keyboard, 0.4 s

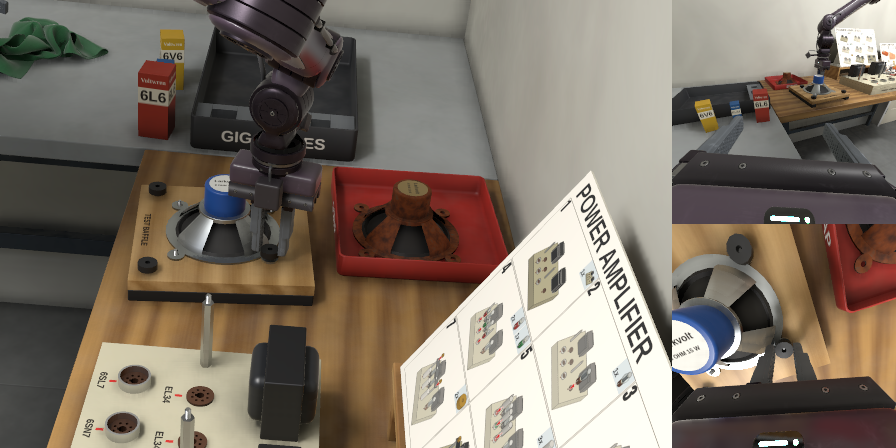R -11 780 1178, 0 100 0, 98 0 -21, 24. L -502 678 1590, 93 15 -34, -35 8 -93, 110. Base. Camera 840, 5 53 84, 100 -10 0

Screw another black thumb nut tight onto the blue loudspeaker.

R> d1 e50 x8
